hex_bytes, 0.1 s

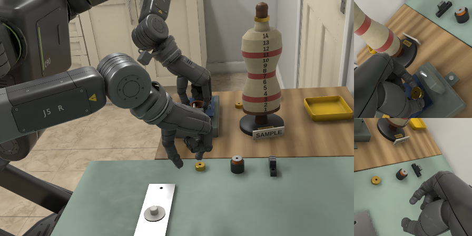R -20 415 599, 0 100 1, 88 0 47, 15, tips 15 26 124, 15 68 126, 7 43 74, -10 40 66, -21 39 60. L 3 459 879, 0 100 0, -96 0 28, 9, tips 15 -29 125, 15 -63 126, 7 -43 74, -10 -40 66, -21 -39 59. Base. Camera 518, -5 48 88, 99 10 0

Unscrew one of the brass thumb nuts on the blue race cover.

800800800800800800D7880080080080080080080080080080080080080080080080080080080080163BFFF8197997DA81986B7DA80080D7E78008007E68078017DF800800800
